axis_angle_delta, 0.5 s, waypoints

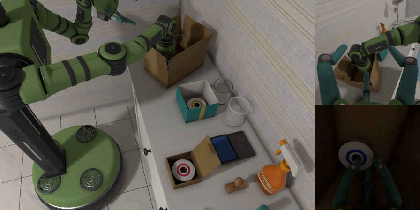R 594 34 47, 3 1 -100, 90 -43 2, 33. L 464 60 319, 68 -73 -11, -72 -69 12, 102. Camera 346 -724 818, 16 58 -80, 96 -27 0

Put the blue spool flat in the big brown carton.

right position: 0.0 0.0 -2.8; rotation: 0.40 -0.92 0.04 0.3; gripper: 2.8
left position: 0.0 0.0 0.0
